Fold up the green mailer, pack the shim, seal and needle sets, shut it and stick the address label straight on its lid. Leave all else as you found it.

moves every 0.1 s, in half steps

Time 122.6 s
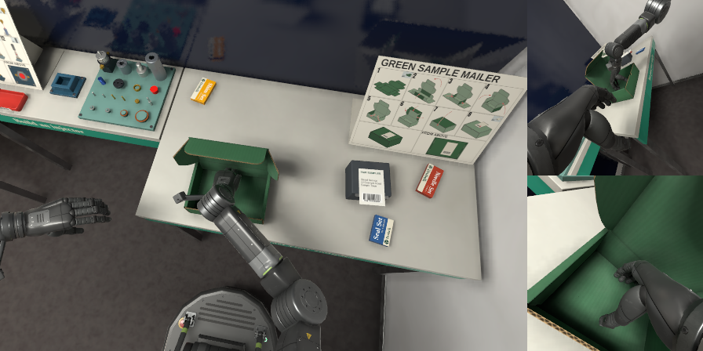C570 R470724316500600492506508600082t515498624i521596625m505593625r487596621l473597606e519673234 L386690281532594512411535469081t515501625i521405625m504404626r487404622l472403606e319641202

R516518542 L408478501490498524500e496502479
R512514516m498515500 L405478502490498524500m500501500r500501500l500501500e498506484
R510480498496502500500 L405478502490498524500e499498493
R510436491499506502500m499516500 L405478502489496526500t500499500
R509400495508510501500m500499499e531474509 L402476499491496526500l500501501
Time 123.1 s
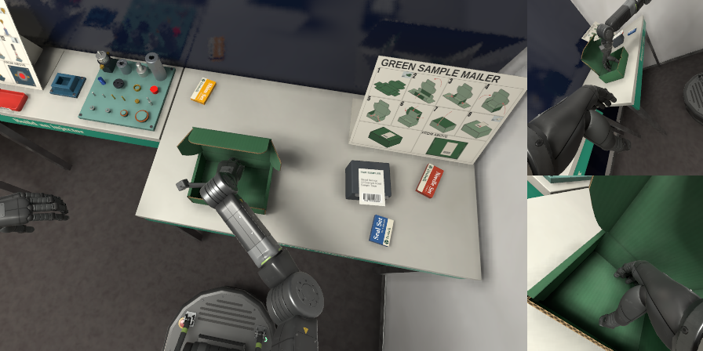C570 R472718320500600492508508599089t515498624i521596625m503607626r487596621l473597606e519670236 L359684282512599504407512465081t515501624i521405626m504405626r487405622l472405606e319641199

R514392493513514499500t500499500i500501500m501492500r500501500l500501499 L406476496491498525500l500502501
R530416467512502499500m501491500 L439484495494498515500l500501501
R546446439504484500500t500498500i500502500r500502500l500502499 L476494496l500499500
R555472430500470500500
R551482437500464500500 L503498497501500503500
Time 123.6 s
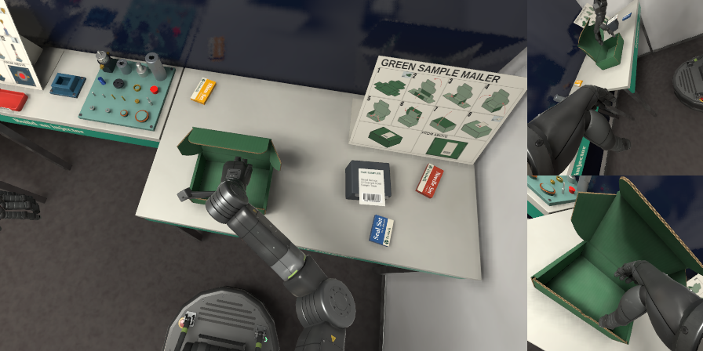C570 R480699311500600500503500600088t515496624i521598625m504599626r487598621l473599605e536669232 L345681281501600500407501463080t515501624i521405626m504405626r487405622l472405607e319639200

R541492452500462500500 L503498499
R528496466497462501500
R521498477497462501500
R518498484499464502500
R517500486500464500500
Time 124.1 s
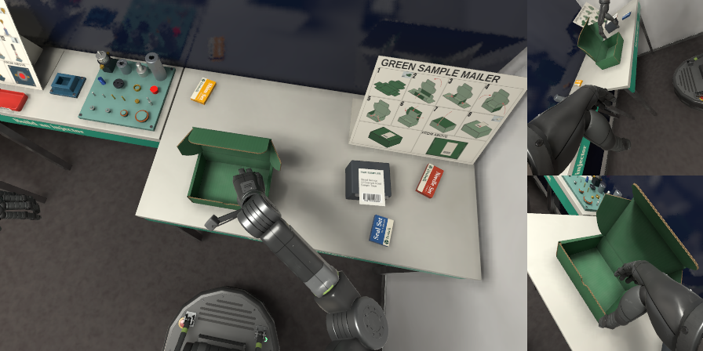C570 R488698302500600500468500595088t515495624i521598625m504598626r487598621l473599605e550668225 L345681281500600500407500464080t515501624i521405626m504405626r487405622l473405607e319639199

R517500486500464500500e529486489
R516500488500462500500
R516500488499462502500t500501500i500499500m500499499r500499500l500499500
R515500487499464502500
R514500489500464500500m500499500
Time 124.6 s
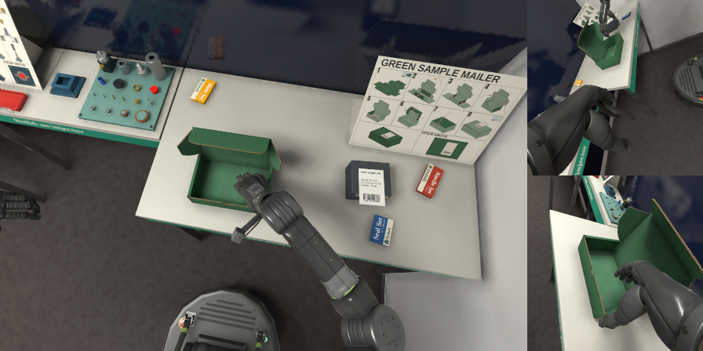C570 R492698299500600500438500578086t515496624i521597625m504597625r487598621l473598605e556665222 L346681281500600500407500464080t515501624i521405626m504405626r487405622l473405607e319639199

R514500489500464500500
R515500487500464500500
R516500488500462500500
R516500489500462500500
R516500489500464500500
